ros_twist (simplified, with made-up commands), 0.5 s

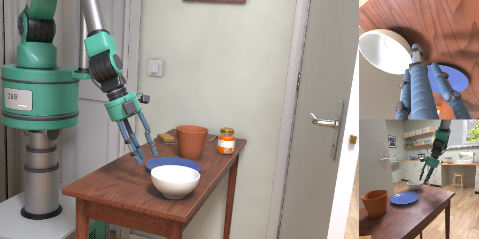R 433 718 841, -12 42 -90, 24 -87 -44, 50. Camera 1492 1160 1198, -93 -30 -20, -32 95 7

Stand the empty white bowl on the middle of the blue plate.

twist: {linear: {x: 0.073, y: 0.043, z: 0.001}, angular: {x: -0.23, y: -0.05, z: 0.00}}
gripper: {position: 0.050}
